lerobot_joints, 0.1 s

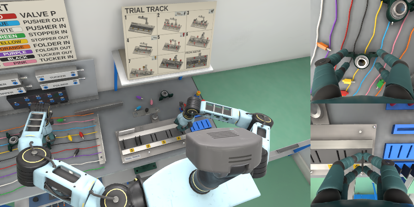R joints 48 54 -69 118 -118 89 -30, 390 -194 73, 0 -1 -100, 0 -100 1, 0, tips 19 -5 130, 19 8 130, -19 7 130, -19 -6 130. L joints 87 55 -117 62 -88 68 31, 506 495 55, -8 19 -98, 93 37 0, 64, tips 19 40 131, 19 -40 131, -19 -40 131, -19 40 131. Torso joints 792. Base. Camera -3 254 1107, 46 -29 -84, -30 -94 15
{"right_j1.pos": 47.9, "right_j2.pos": 54.1, "right_j3.pos": -69.0, "right_j4.pos": 117.8, "right_j5.pos": -117.6, "right_j6.pos": 88.6, "right_j7.pos": -30.5, "right_grip.pos": 0, "right_thumb_x.pos": 18.7, "right_thumb_y.pos": -5.4, "right_thumb_z.pos": 129.6, "right_index_x.pos": 18.6, "right_index_y.pos": 7.8, "right_index_z.pos": 129.9, "right_middle_x.pos": -18.6, "right_middle_y.pos": 6.9, "right_middle_z.pos": 130.5, "right_ring_x.pos": -18.6, "right_ring_y.pos": -6.3, "right_ring_z.pos": 130.2, "left_j1.pos": 86.5, "left_j2.pos": 55.0, "left_j3.pos": -117.4, "left_j4.pos": 62.2, "left_j5.pos": -88.3, "left_j6.pos": 68.1, "left_j7.pos": 31.3, "left_grip.pos": 57, "left_thumb_x.pos": 18.6, "left_thumb_y.pos": 40.0, "left_thumb_z.pos": 131.2, "left_index_x.pos": 18.6, "left_index_y.pos": -39.8, "left_index_z.pos": 131.3, "left_middle_x.pos": -18.6, "left_middle_y.pos": -39.8, "left_middle_z.pos": 131.3, "left_ring_x.pos": -18.6, "left_ring_y.pos": 39.8, "left_ring_z.pos": 130.8, "t1.pos": 792.4, "forward.pos": 0.0, "left.pos": 0.0, "turn_left.pos": 0.0}

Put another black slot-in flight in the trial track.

{"right_j1.pos": 50.3, "right_j2.pos": 41.6, "right_j3.pos": -71.8, "right_j4.pos": 114.9, "right_j5.pos": -120.3, "right_j6.pos": 93.2, "right_j7.pos": -22.5, "right_grip.pos": 0, "right_thumb_x.pos": 18.6, "right_thumb_y.pos": 19.5, "right_thumb_z.pos": 113.8, "right_index_x.pos": 18.6, "right_index_y.pos": -28.3, "right_index_z.pos": 101.7, "right_middle_x.pos": -18.6, "right_middle_y.pos": -30.1, "right_middle_z.pos": 100.3, "right_ring_x.pos": -18.6, "right_ring_y.pos": 30.0, "right_ring_z.pos": 100.7, "left_j1.pos": 86.6, "left_j2.pos": 55.1, "left_j3.pos": -117.4, "left_j4.pos": 62.3, "left_j5.pos": -88.3, "left_j6.pos": 68.2, "left_j7.pos": 31.2, "left_grip.pos": 57, "left_thumb_x.pos": 18.6, "left_thumb_y.pos": 39.9, "left_thumb_z.pos": 130.8, "left_index_x.pos": 18.6, "left_index_y.pos": -40.1, "left_index_z.pos": 130.9, "left_middle_x.pos": -18.6, "left_middle_y.pos": -40.1, "left_middle_z.pos": 130.9, "left_ring_x.pos": -18.6, "left_ring_y.pos": 40.4, "left_ring_z.pos": 130.6, "t1.pos": 791.9, "forward.pos": -0.1, "left.pos": 0.1, "turn_left.pos": 0.0}
